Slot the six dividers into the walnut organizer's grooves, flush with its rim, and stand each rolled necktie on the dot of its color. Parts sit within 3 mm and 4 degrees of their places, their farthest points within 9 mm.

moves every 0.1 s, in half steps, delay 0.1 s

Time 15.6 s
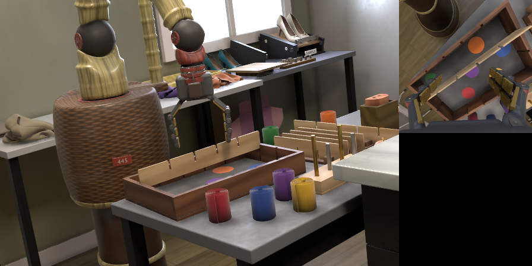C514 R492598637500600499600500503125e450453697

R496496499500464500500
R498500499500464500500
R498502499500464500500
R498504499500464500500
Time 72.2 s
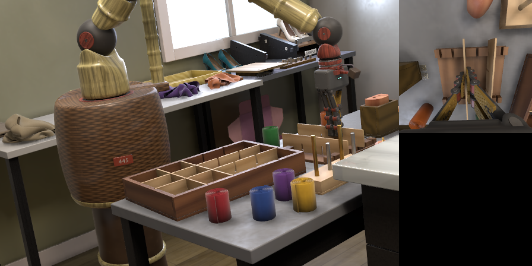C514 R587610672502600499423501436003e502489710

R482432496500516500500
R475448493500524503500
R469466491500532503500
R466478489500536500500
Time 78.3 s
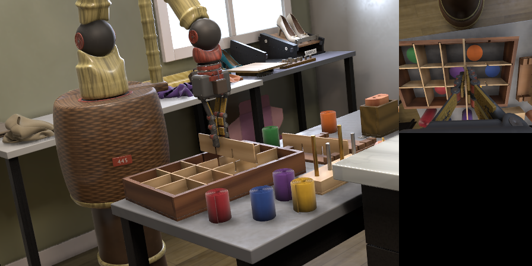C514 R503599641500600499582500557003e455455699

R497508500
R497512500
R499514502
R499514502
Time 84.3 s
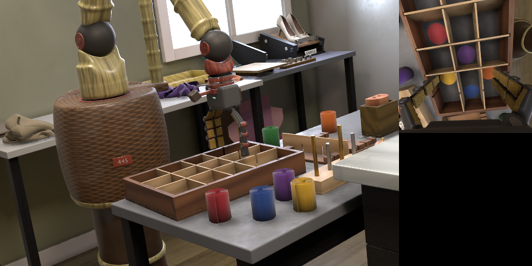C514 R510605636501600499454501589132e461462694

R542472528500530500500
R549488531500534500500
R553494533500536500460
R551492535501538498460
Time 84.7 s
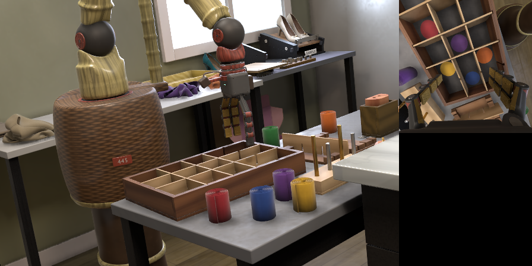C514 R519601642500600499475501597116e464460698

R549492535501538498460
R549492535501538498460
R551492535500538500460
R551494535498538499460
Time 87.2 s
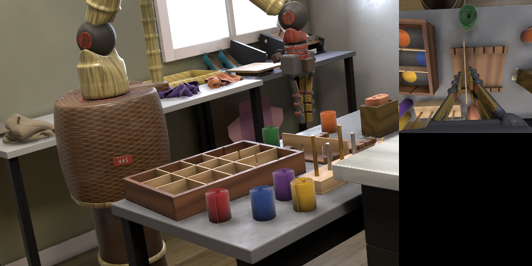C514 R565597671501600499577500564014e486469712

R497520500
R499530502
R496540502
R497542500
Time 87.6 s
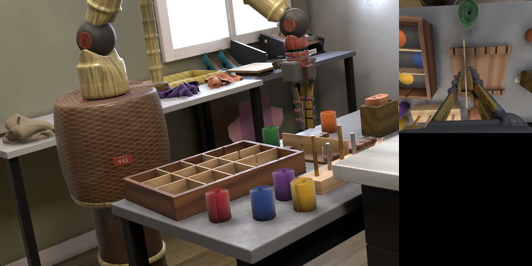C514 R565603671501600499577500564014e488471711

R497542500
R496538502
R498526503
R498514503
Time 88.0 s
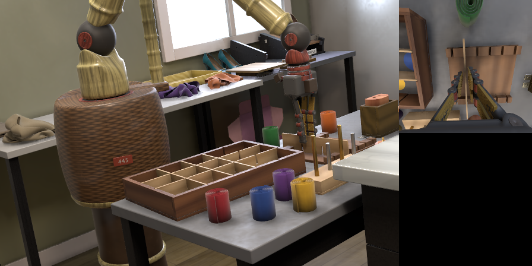C514 R565613671501600499577500564014e490477710

R499502502
R497498500
R497496500500500500487
hold
hold
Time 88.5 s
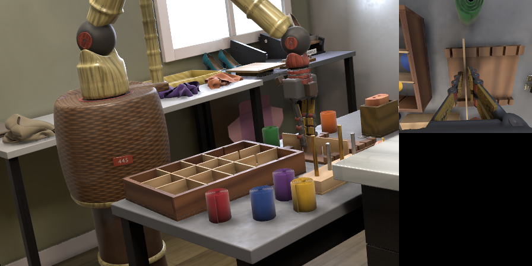C514 R565614671501600499577500564014e491478710

hold
hold
hold
hold
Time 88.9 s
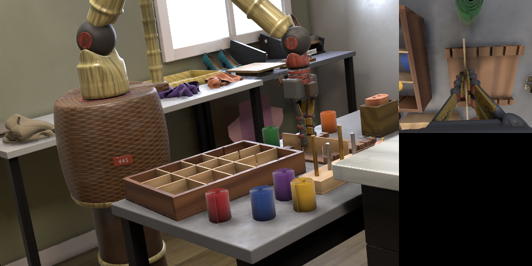C514 R565614671501600499577500564004e491478710

hold
hold
hold
R499484502
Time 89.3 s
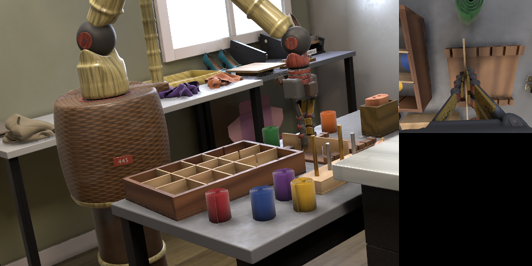C514 R565614671501600499577500564003e491478710

R497468500
R491446498
R478432496
R458432485500502500500
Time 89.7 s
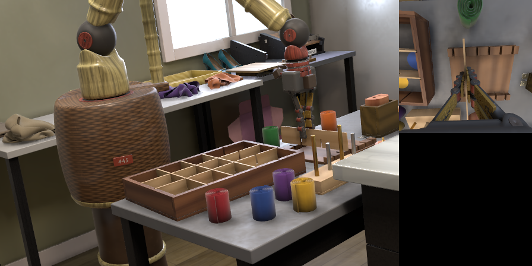C514 R564607671501600499577500564003e489475710

R437440476502504501500
R415458466502506501500
R401472461502506501500
R394484458499506502500
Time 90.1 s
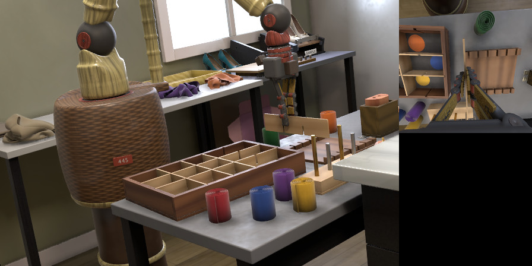C514 R550596665502600499578499562003e479464710

R395484456499506502500
R397490460500506503500
R406494462500506503500
R422506470
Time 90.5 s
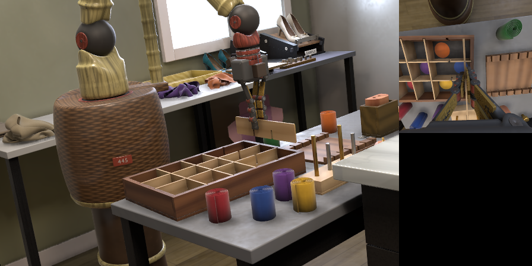C514 R528594655501600500581499558003e467457707

R443514478499502502500
R467516487499502502500
R485512496
R494506501
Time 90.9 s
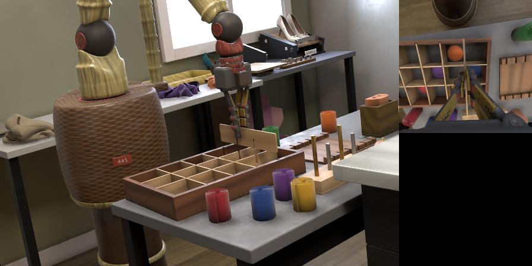C514 R518598651500600500582500557003e462456704

hold
hold
hold
Re497512500
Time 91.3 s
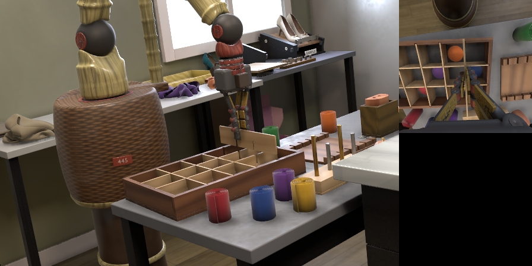C514 R518598651500600499582500557003e462457704

hold
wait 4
R499496502
hold
hold
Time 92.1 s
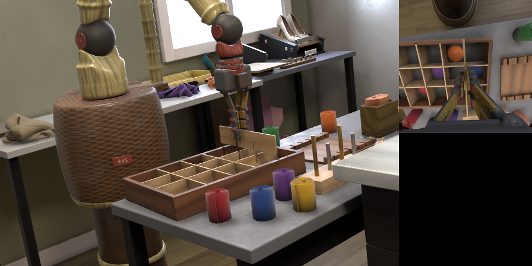C514 R518598651500600499582500557003e462457704

hold
R497498500
hold
R497500500
R500502500
R499506502
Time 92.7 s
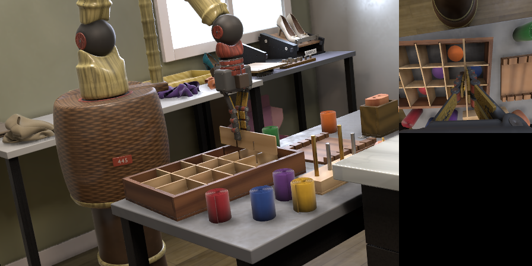C514 R518599651500600499582500557003e462457704

R499510502
R497512500500500497500
R497514500
R496514502
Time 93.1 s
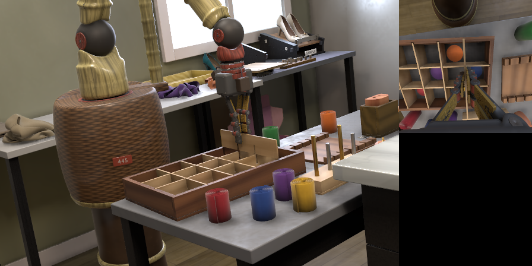C514 R518602650501600499582500557003e463459703

R498512503
R499512502
hold
R499502502
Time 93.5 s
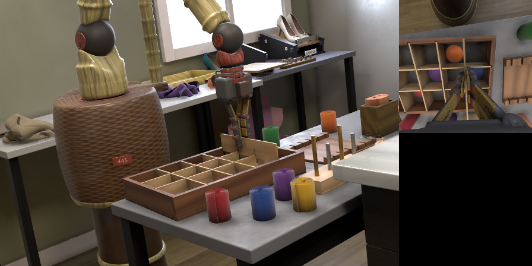C514 R518604651501600500582499557003e464461702

hold
hold
R499496502500500500540
R499496502500500500540
R497494500500500500540
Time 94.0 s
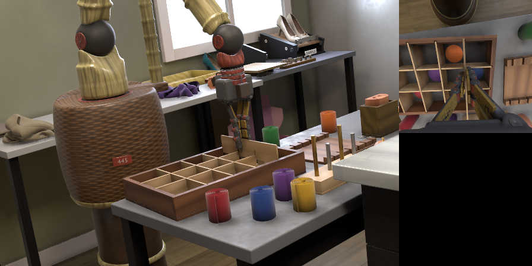C514 R518605651501600499582500557003e464461702

R497494500500500500540
R497492500500504500540
R499492502500510500540
R499492502500518500540
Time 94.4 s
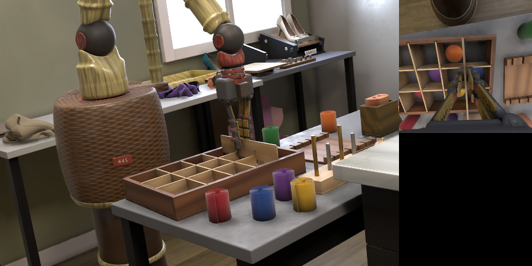C514 R518604650501600499584500555019e464461702

R500492500500524500540
R501490498500530500540
R501488498500536500540
R501486498500538500540
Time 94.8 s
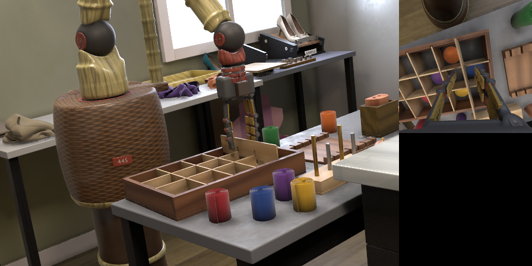C514 R519603650501600499592500538055e464460702

R501486498500538500540
R502486497500538500540
R502488497500538500540
R502488497498538499540
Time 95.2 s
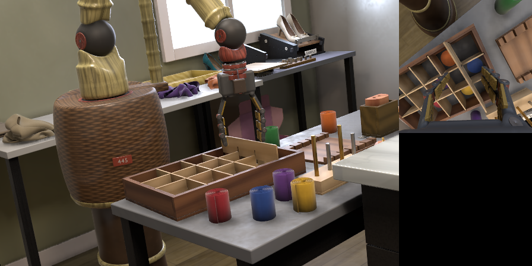C514 R520601649500600500599500510091e464460702

R501488498498538499537
R501486498500536500500
R501486498500536500500
R501488498500538500500
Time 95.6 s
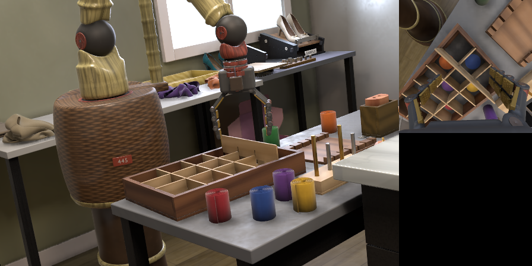C514 R521599649500600499599499483125e464459703

R501490498500538500500
R502492497500538500500
R502494497500536500500
R504496498500536500500
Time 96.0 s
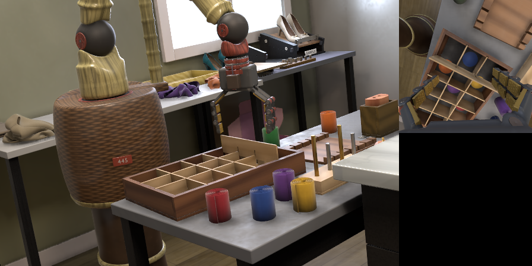C514 R522598648500600499590500456132e464459702

R504498498498536499500
R502502497498536499500
R502504497500534500500
R502506497500530500500
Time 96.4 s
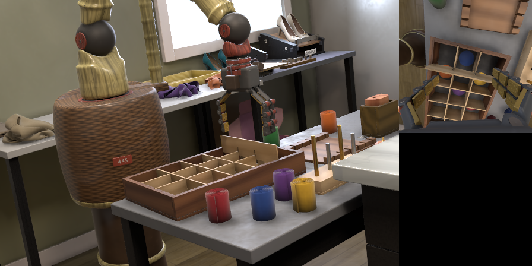C514 R523599647500600499574499433132e465459702

R501508498500522500500
R498512499500512500500
R497516500498506499500
R499518502
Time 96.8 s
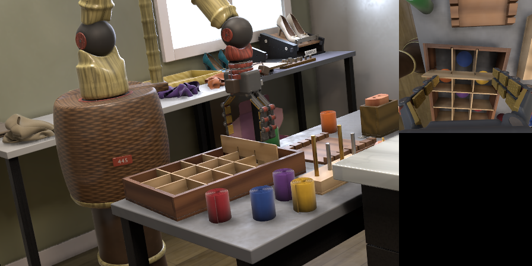C514 R523602646500600500564500423132e466461700

R498518503
R498520503
R497524500
R497522500
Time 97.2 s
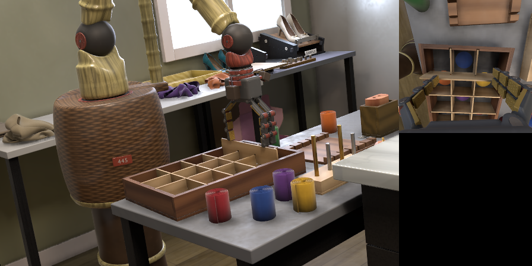C514 R524606646500600499564499423132e467464699

R496522502
R496520502
R496522502
R498520503
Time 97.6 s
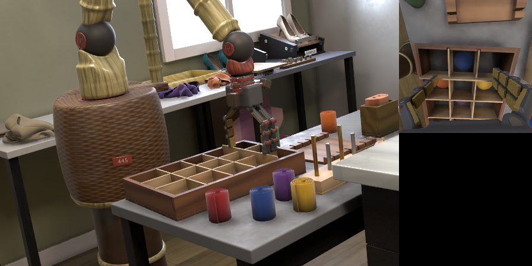C514 R524611646500600499564499423132e469466698

R498518503
R497514500
R496516502
hold
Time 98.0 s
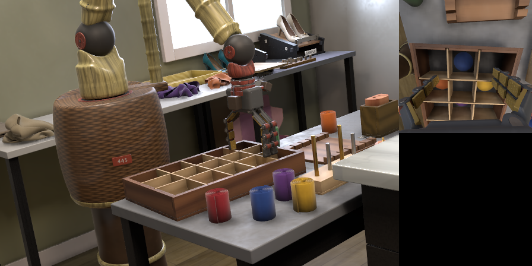C514 R524612646500600499564499423132e470468697

Re502522497
hold
hold
R496504502
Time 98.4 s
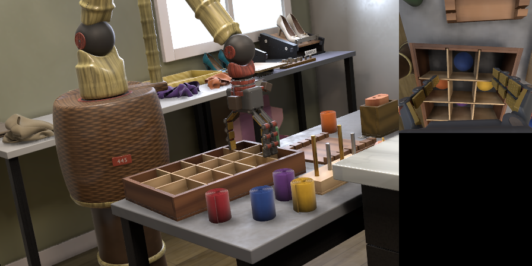C514 R524612646500600499564499423132e470469697

R496490502501500498500
R497466498502502497500
R499444492502504494460
R502436481505512491460
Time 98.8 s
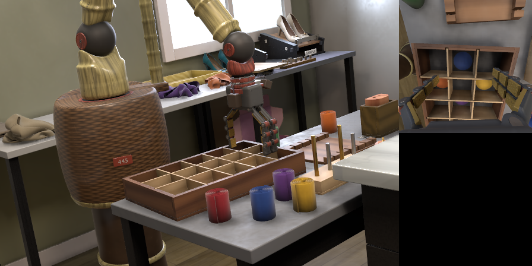C514 R524609645501600500563499422132e469467698

R502448471509518489460
R509468456511524486500
R513486447512528481500
R513494444512530479460
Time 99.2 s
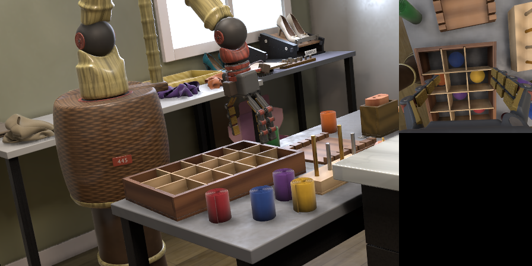C514 R525600638510599505551499414124e464463695

R510490445510530477460
R510486445508530476460
R510488445506530477462
R510490445506530477500
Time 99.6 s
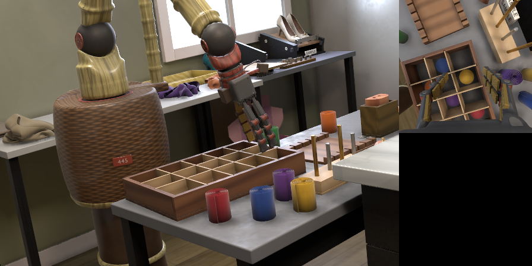C514 R528599625528596509531500405092e460467687

R512490443504530475500
R512492443503532477500
R512490443501532476500
R512488443500530474500
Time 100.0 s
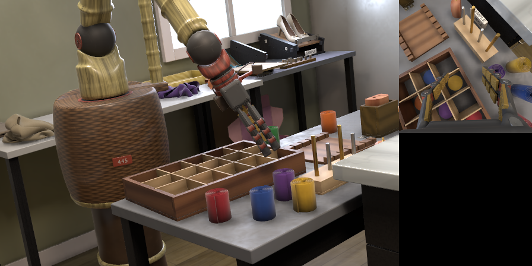C514 R531597613545589504509500400087e456470682

R510490445498530476500
R510490445498532476500
R512490443496530476500
R509492449494528478500
